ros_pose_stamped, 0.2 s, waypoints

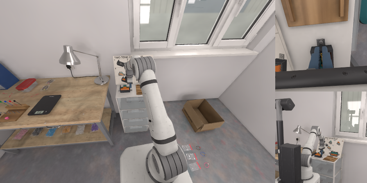R 705 96 936, -1 -1 -100, -99 10 1, 5. Camera 4 137 1551, 70 -11 -70, -16 -99 0
pose: {position: {x: 0.7049, y: 0.0963, z: 0.9357}, orientation: {x: 0.671, y: -0.742, z: -0.001, w: 0.005}}
gripper: {position: 0.0049}

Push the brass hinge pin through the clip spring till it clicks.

pose: {position: {x: 0.7055, y: 0.0998, z: 0.9373}, orientation: {x: 0.671, y: -0.741, z: 0.016, w: 0.020}}
gripper: {position: 0.0046}
